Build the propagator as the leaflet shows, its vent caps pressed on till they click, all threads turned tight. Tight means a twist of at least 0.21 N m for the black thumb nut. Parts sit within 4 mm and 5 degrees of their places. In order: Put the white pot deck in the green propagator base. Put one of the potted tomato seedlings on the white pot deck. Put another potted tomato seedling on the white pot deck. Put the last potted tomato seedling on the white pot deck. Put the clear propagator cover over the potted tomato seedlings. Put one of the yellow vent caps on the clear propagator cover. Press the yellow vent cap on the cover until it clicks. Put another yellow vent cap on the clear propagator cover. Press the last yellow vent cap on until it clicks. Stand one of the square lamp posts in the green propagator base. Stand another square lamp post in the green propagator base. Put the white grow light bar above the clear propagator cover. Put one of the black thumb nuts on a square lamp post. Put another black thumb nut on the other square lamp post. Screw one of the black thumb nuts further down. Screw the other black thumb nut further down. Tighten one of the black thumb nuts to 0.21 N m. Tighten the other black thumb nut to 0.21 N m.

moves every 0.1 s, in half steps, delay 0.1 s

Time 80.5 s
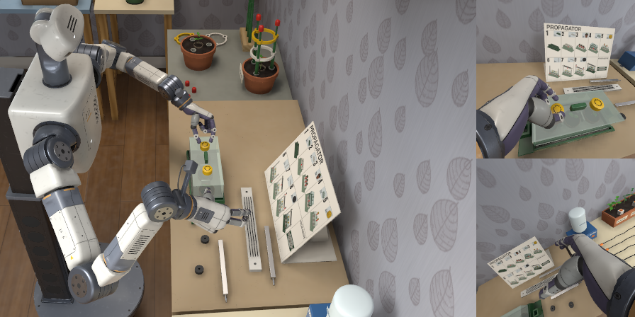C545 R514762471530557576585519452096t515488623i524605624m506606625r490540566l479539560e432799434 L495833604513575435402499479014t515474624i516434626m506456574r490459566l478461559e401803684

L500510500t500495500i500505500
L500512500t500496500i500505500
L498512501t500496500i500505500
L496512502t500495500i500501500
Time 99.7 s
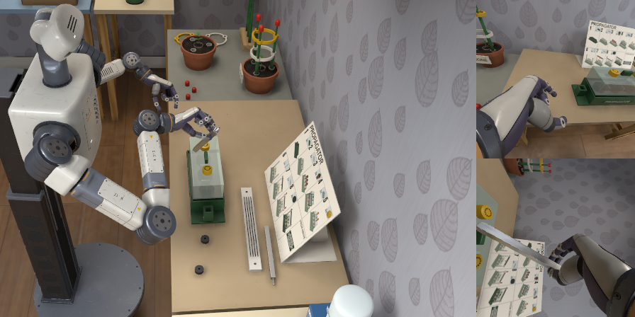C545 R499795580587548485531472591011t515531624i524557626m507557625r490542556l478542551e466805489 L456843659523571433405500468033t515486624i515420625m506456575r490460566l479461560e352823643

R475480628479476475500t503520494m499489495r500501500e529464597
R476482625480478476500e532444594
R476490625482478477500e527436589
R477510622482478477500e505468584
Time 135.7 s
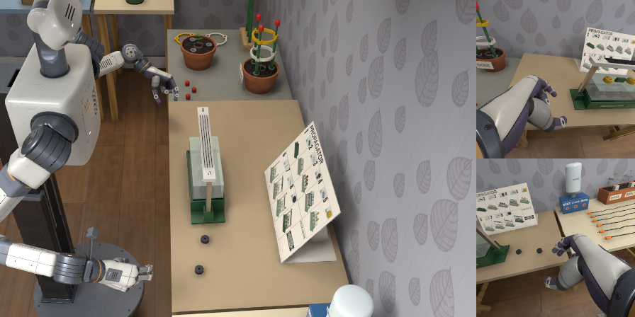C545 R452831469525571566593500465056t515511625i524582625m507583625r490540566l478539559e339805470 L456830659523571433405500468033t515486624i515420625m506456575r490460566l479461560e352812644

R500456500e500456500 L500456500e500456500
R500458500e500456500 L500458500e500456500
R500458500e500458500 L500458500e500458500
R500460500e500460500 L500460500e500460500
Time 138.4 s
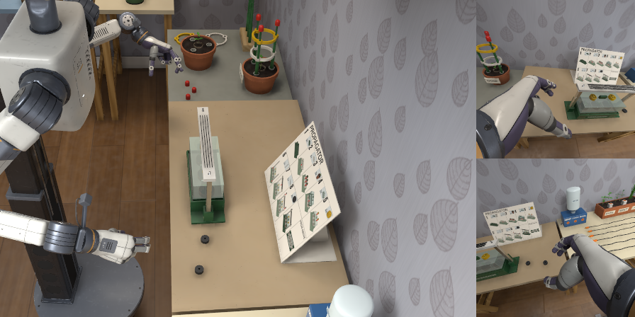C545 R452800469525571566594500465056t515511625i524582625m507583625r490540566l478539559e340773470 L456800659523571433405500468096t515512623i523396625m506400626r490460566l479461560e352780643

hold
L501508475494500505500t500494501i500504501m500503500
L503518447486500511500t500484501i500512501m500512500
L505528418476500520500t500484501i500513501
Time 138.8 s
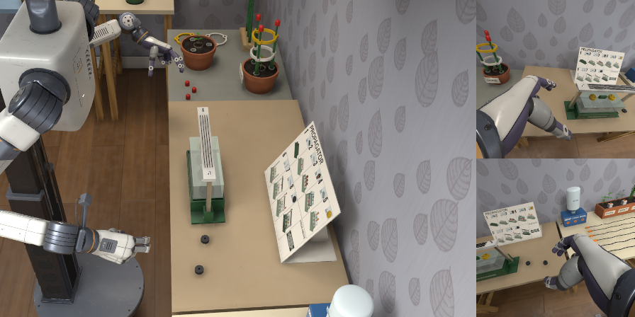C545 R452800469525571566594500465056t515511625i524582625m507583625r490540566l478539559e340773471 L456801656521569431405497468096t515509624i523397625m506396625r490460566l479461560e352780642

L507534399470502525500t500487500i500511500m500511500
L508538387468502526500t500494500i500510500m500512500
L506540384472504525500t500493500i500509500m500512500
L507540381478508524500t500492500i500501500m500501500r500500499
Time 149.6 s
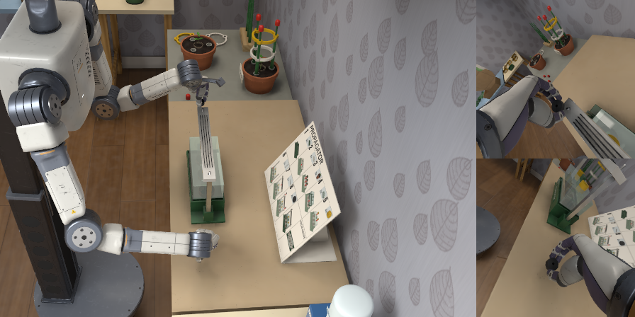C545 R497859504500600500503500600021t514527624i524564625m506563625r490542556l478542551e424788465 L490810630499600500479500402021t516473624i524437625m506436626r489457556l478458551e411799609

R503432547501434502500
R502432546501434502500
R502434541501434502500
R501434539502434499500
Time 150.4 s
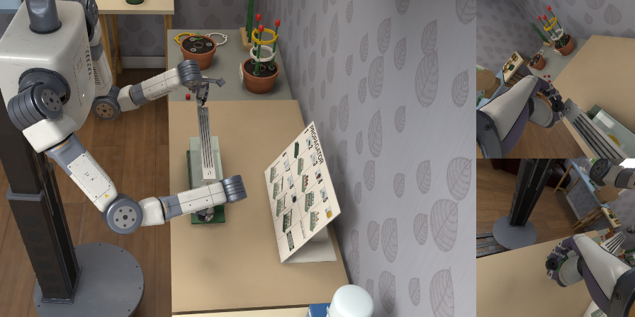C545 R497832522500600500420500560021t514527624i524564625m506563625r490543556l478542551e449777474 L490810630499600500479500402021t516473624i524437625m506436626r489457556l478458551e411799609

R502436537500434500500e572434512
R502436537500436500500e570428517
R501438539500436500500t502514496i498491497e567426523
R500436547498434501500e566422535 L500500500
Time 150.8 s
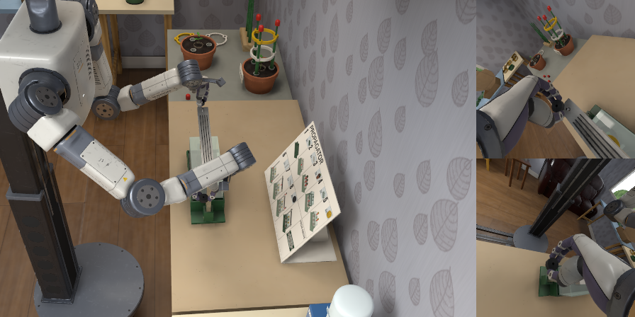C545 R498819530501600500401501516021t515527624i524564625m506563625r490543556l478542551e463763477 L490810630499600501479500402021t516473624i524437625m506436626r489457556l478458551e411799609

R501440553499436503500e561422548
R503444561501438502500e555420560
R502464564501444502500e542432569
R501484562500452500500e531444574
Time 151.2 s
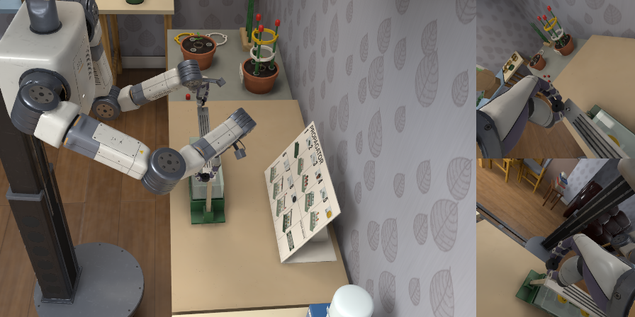C545 R498808542500600500404500472021t515527624i523564625m506562625r490543556l478542551e474747489 L490809630499600501479500402021t516473624i524437625m506436626r489457556l478458551e411800609

R500502551500464500500e520460566
R500512538500476500500e512472552
R501512520500486500500e507484532
R501506506e502494513
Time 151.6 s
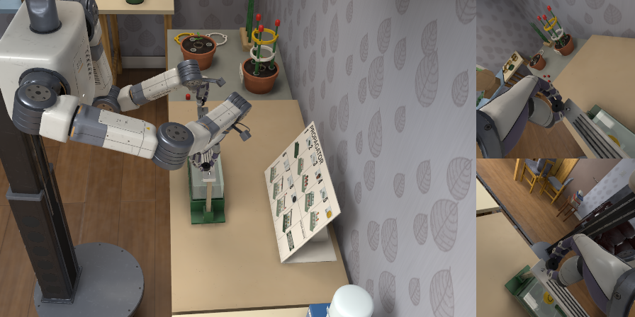C545 R498809550500600500412500453021t515527624i523564625m506562625r490543556l478542551e477741500 L490810630499600500479500402021t516473624i524437625m506436626r489457556l478458551e411799609

hold
R500500500
hold
R508502498 L505502493e505502502
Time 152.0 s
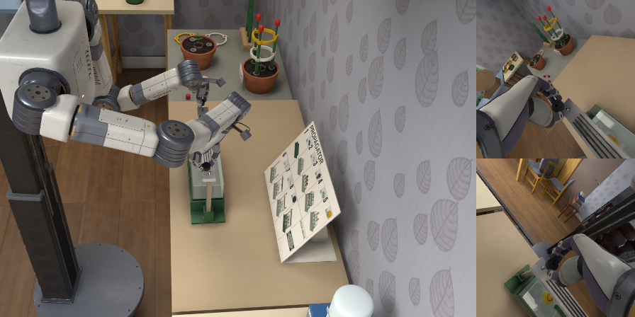C545 R498809550500600500412500453021t515527624i523564625m506562625r490543556l478542551e477740500 L490810630499600500479500402021t516473624i524437625m506436626r489457556l478458551e411799609

R515504495 L511506486e510500506
R517506494 L511506486e509500505
R513508496 L508506489e504498500
L504504494
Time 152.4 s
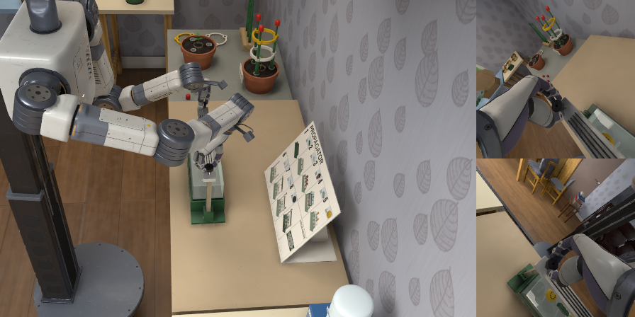C545 R501810549500600500412500453021t515527624i523564625m506562625r490543556l478542551e477741502 L492811627499600500479500402021t516473624i524437625m506436626r489457556l478458551e413799610

hold
L500500500
R500500500
hold
hold
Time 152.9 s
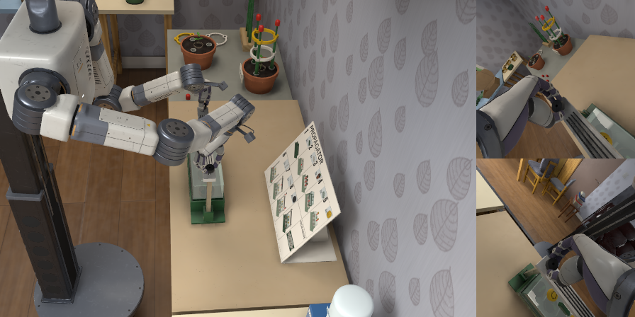C545 R501811549500600500412500453021t515527624i523564625m506562625r490543556l478542551e477741502 L492811627499600500479500402021t516473624i524437625m506436626r489457556l478458551e413799610

R500502500 L501502502500498500500
L501504502
R500504500 L500504500
R500504500 L500504500
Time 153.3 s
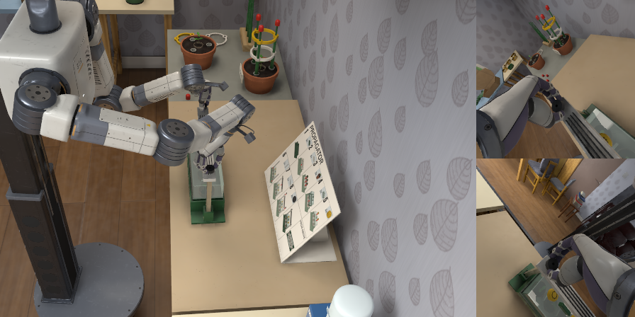C545 R501811549500600500412500453021t515527624i523564625m506562625r490543556l478542551e477741502 L492812627499600500480500402021t516473624i524437625m506436626r489457556l478458551e413799609

R500504500 L500504500
R500504500 L500504500
R500506500 L500506500
R500506500 L500506500
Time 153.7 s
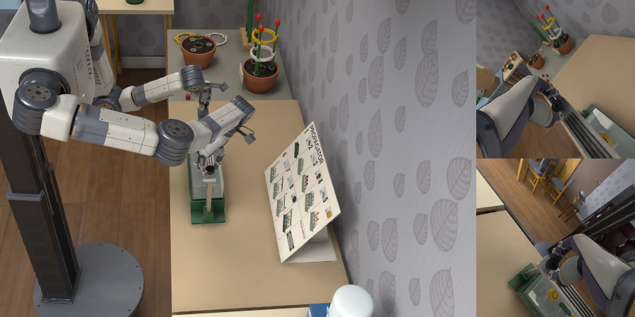C545 R501812549500600500412500453021t515527624i523564625m506562625r490543556l478542551e477742502 L492813627499600500480500402021t516473624i524437625m506436626r489457556l478458551e412799609

R500506500 L500506500
R500506500 L500506500
R500506500 L500506500
hold
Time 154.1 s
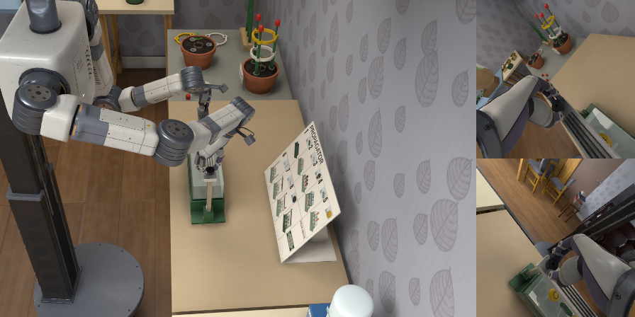C545 R501813549500600500412500453021t515527624i523564625m506562625r490543556l478542551e476742503 L492814627499600500480500402021t516473624i524437625m506436626r489457556l478458551e412799609

hold
R500502500500516500500 L500502500499516498500
R500502500500534500500t502519495i498489497m500493498 L500502500499534498500t501481494i498509497m500509496
R500500500500552500500t502520495 L498502501499554498500t501480494m500510496
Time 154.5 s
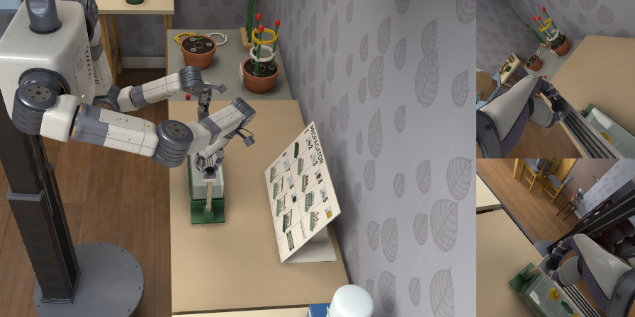C545 R501813549500600500407500463021t514527624i523563625m506562625r490543556l478542551e476743502 L492814627500600500469500405021t516473624i524437625m506436626r489457556l478458551e409800612

R500500500500568500500 L500502500499568498500e455500591
R499502498502586499500i499488496m500492497e492514437 L500502500500584500500e452488625
R500502500502602499500 L501502502500598500500
R502502499500608500500 L500502500500604500500
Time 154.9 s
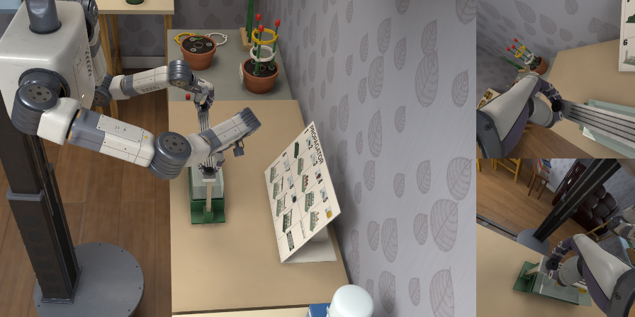C545 R501813549501600500402501521021t513527624i524563625m507563625r490543556l478542551e474746490 L492814627500600500422500437021t516473624i524438625m506436625r489457556l478458551e399798633

R501502497500610500500e471522398 L500502500500606500500
R501502497502608499500t505520494 L500502500498606501500
R500502500502610499500 L501502502497606499500
R501502502502608499500e458502407 L501502502497604499500
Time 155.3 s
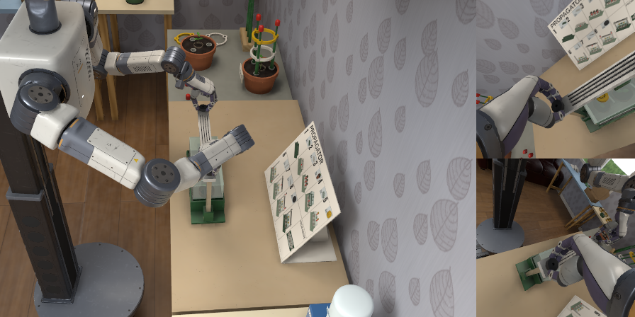C545 R501813549500600499446501584021t514527624i524563625m507562625r490543556l478542551e467751469 L492814627500600501400500508021t516473624i524438625m506436625r489457556l478458551e394786659

R500502500502606499500 L499502503498602501500
R500502500502600499500 L501502502498600501500
R500502500500590500500e467506454 L502502504497596499500e552442553
R500502500500582500500 L504502503497594499500
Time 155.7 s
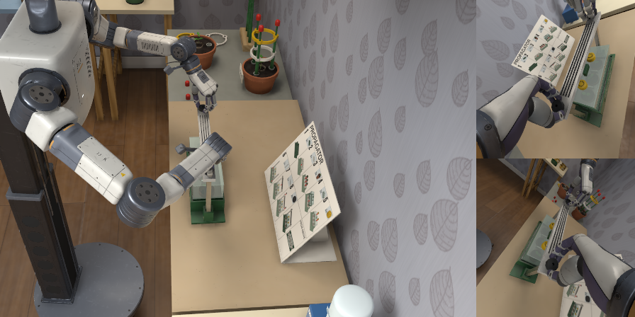C545 R501813549500600499514501599021t514527624i524563625m507562625r490543556l478542551e460750455 L492814627500600500430500572021t516473624i524437625m506436625r489457556l478458551e402771676

R500502500502580499500 L503502501500596500500
R498502501502582499500 L503502501500596500500
R501502502500590500500 L503502501498596501500
R501500502500596500500 L503502501498598501500
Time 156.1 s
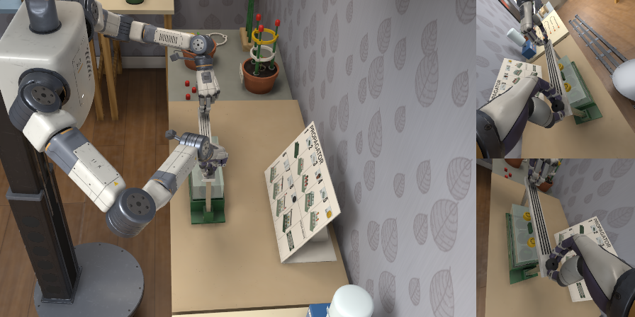C545 R501813549500600500567500574021t514527624i524563625m507562625r490543556l478542551e455757454 L492814627500600500491500600021t516473624i524437625m506436625r489457556l478458551e417768676

R501500502500604500500 L501502502500602500500
R501500502500608500500t505521494 L502502499500604500500
R503500501499610498500 L502500499501604502500e589476468
R501500502497610499500 L502500499501606502500e590448483
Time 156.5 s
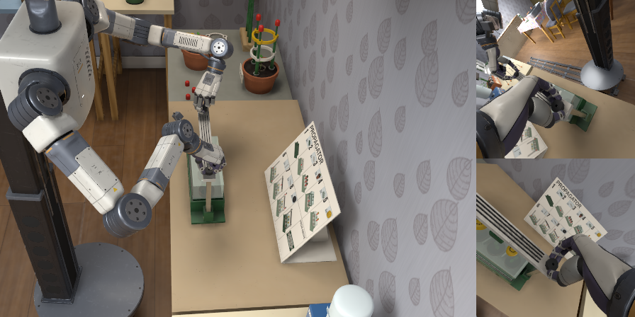C545 R501813549500600501600500509021t514527624i524563625m507562625r490543556l478542551e451771466 L492814627500600500559500581021t516473624i524437625m506436625r489457556l478458551e434766670

R499500503498610501500 L503500501501608502500e589430491
R499500503498598501500 L502500504500594500500e573434491
R496500502498572501500 L501500502500570500500e551450491
R496500502498552501500e512502552 L500500500501552502500e536462492
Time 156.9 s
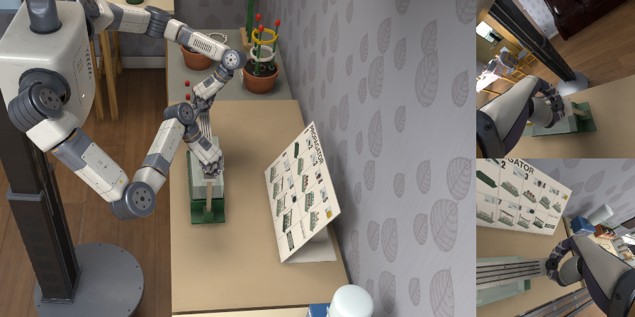C545 R501814549501600501583500444021t515527624i524563625m507562625r490543556l478542551e451779485 L492814627500600500596500527021t516473624i524437625m506436625r489457556l478458551e449753668

R498500505501544502500e557450521 L500500500501544502500e531468492
R500500504501544502500e593402509 L502500499500544500500t499480494e527468491
R502500499499548503500e591386514 L504500498500550500500e529464491
R500500500499554503500e570404531 L502500499500554500500e532456489
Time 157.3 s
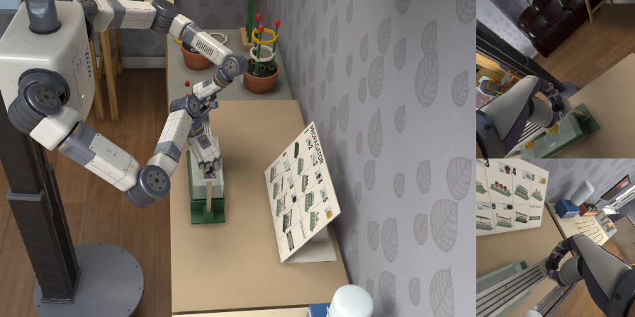C545 R501814549501600501560500420020t515527624i524563625m507562625r490543556l478542551e465763489 L492814627500600500600500494021t516472624i524437625m506436625r489457556l478458551e455746667

R500500500499542503500e541440529 L500500500500542500500
R499498498499520503500
L499500498500504500500
R498500501
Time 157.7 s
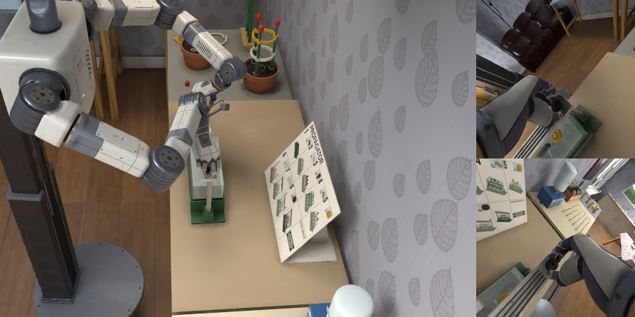C545 R501813549500600500544500410021t515527624i524563625m507562625r490543556l478542551e470756492 L492814627500600500597500476021t515472624i524437625m506436626r489457556l478458551e458742666

hold
Re510482502
Re519462502
Re524450504
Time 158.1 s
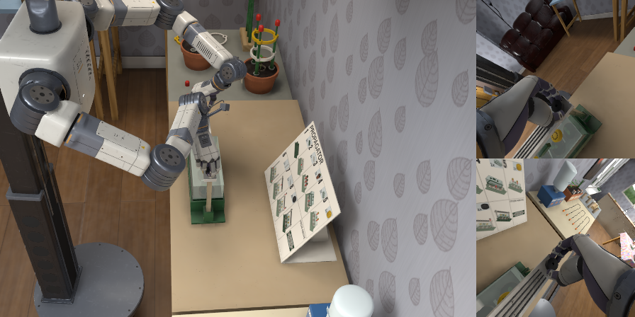C545 R501813549500600500544500410021t515527624i524563625m507562625r490543556l478542551e472752493 L492814627500600500597500476021t515472624i524437625m506436626r489457556l478458551e458742666

Rt504519494m499493497e523448507 Lt501481494
R501496502500498500500t502509498i499494499m500496499e519454507 L500496500500498500500t500491498i499504499m500505498
R501492502501494502500t500499500i500501500m500501500e514462502 L500488500499494498500t500501500i500499500m500499500
R500484500501480502500t500498500i500502500m500502500e511468490 L499480498499480498500t500502500i500498500m500498500e496486511
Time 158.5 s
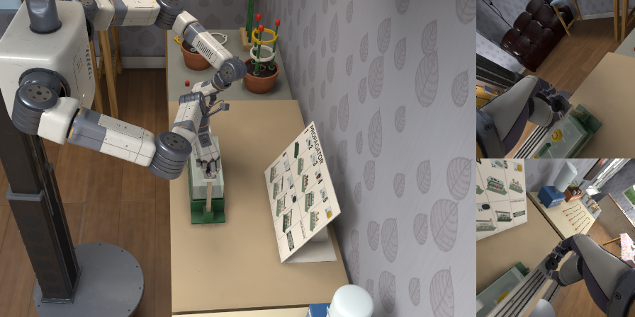C545 R501813549500600500546500411022t515527625i525565626m507563626r490543556l478542551e476743494 L492813627500600500597500478023t515473624i524437625m506435626r489457556l478458551e457742666

R500474500500462500500t500496500i500504500m500504500e508466476 L499474498500462500500t500504500i500496500m500496500
R500478500500434500500t500491500i500509500m500511500r500498502l500499502e506462457 L497478499500434500500t500508500i500490500m500491500r500501502l500501502
R499488498500406500500t500494500m500510500r500499504e500464436 L498488501500406500500t500506500i500491500m500492500r500501504
R499496498500390500500i499505500m500506500r500498507l501498505e495458420 L499496503500390500500t500503500l501502505
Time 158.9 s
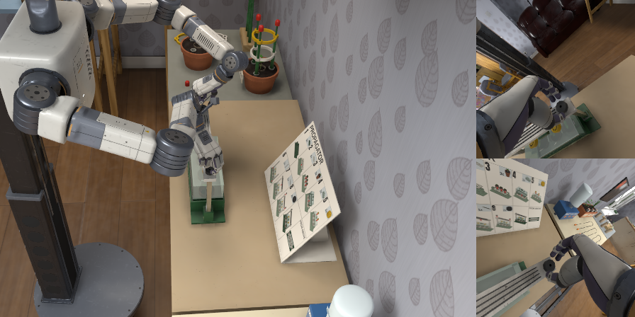C545 R501809549500600500580500440038t515520625i525573626m507573626r490542558l478541553e477736485 L492809627500600500597500522038t515480624i524428626m506427626r490458558l478459552e453740671

R500498500500386500500l501499503 L501498502500384500500m500499499r500501506l501501503
R500498500500384500500r500500504e485446418 L500500500500384500500l501502504
R498500501500384500500t500501500r500500502l501499503 L498500501500384500500r500501505l501501503
R497500499501384502500r500500502e480440430 L498500501499382498500
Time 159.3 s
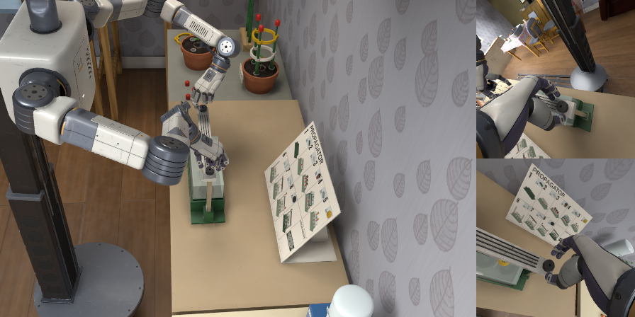C545 R501809549500600499598501519040t515519625i524574626m507574626r490541563l479540556e475725469 L492809627499600501549499587039t515480624i524426625m506426625r490459564l478461557e439739682

R499500498503382501500e485430454 L498500501499382498500l501500502e444484536
R502498499503390501500r500500502l500500502 L500500500499390498500
R503500501503404501500r500499501e512404539 L500500500498402496500l500500501
R504500503502416499500 L499502503499414498500
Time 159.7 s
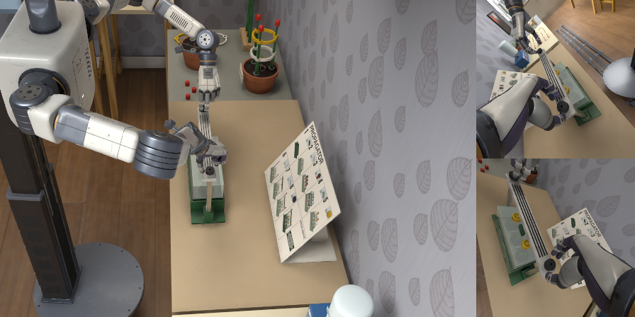C545 R500809549500600499556501583039t515520625i524574626m507574626r490541566l479539559e474708467 L492809627499600501473499596039t515480624i524426625m506426625r490460566l479461559e424733690

R508496503502442499500 L498502501497442499500
R506496504502468499500 L498500501497468499500
R500500500501484502500e503486525 L499500498500482500500
R498502496499486503500e502498508 L501500497502486499500
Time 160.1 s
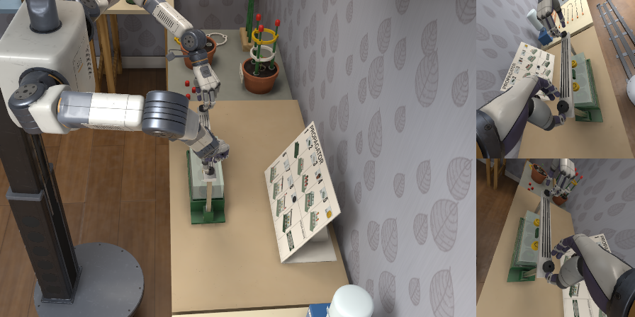C545 R501809550501600500529499596039t515520625i524574626m507574626r490540566l479539560e476697478 L492809628499600500445500584039t515480624i524426625m506426625r490460566l478461559e419730692

R499502494498488501500 L501500497500488500500
R501502497498486501500 L498500501500488500500
R500500500500486500500 L498502501500488500500
R501500502500486500500 L501502502500488500500
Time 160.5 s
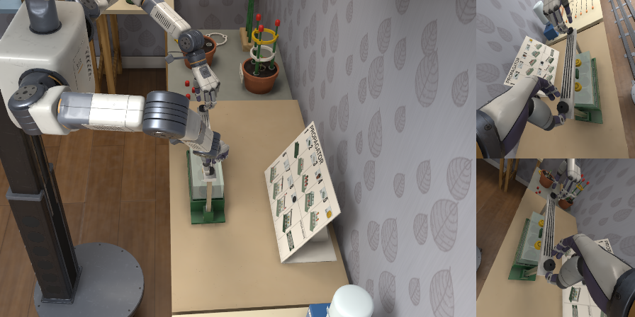C545 R501809549500600500520500598039t515520625i524574626m507574626r490540566l479539560e476698478 L492809627499600500438500578039t515480624i524426625m506426625r490460566l478461559e418730693

R500500500500488500500 L500500500500488500500
R500500500500488500500 L500500500500488500500
R500500500500488500500 L499500498500488500500
R500500500500488500500 L500500500500486500500
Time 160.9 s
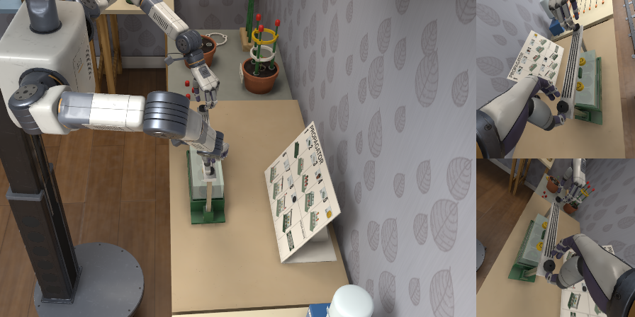C545 R501809549500600500511500599039t515520625i524574626m507574626r490540566l479539560e477698479 L492809627499600500431500572039t515480624i524426625m506426625r490460566l478461559e418730693

R500500500500488500500 L500498500500488500500
R500500500500486500500 L500500500500488500500
R500500500500486500500 L500500500500488500500
R500500500500488500500 L500500500500486500500
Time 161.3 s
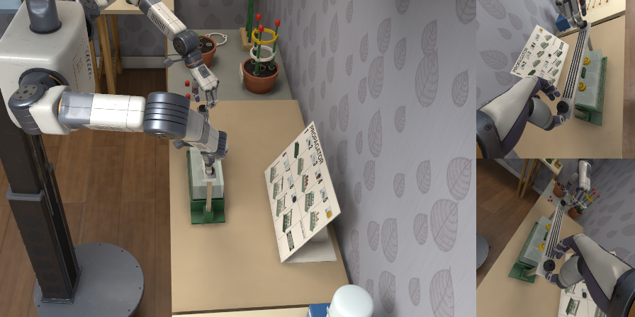C545 R501809549500600500501500600039t515520625i524574626m507574626r490540566l479539560e477699479 L492809627499600500425500566039t515480624i524426625m506426625r490460566l478461559e417730693

R500500500500488500500 L500500500500486500500
R500500500500486500500 L500500500500488500500
R501500502500474500500 L500500500502476499500
R499500503500454500500e505532496 L500502500502454499500
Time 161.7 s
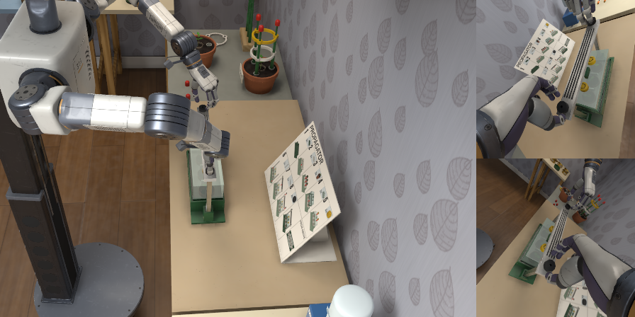C545 R501809549500600500489500599039t515520625i524574626m507574626r490540566l479539560e477700480 L492809627499600500417500556039t515480624i524426625m506426625r490460566l478461559e416730693

R501500502500440500500e505548491 L499502498500440500500
R501502497500434500500e505562493 L499500498500432500500
R502500499500420500500e508570512 L502498499500418500500
R502500499500404500500e509576533 L503498501500402500500e536550478
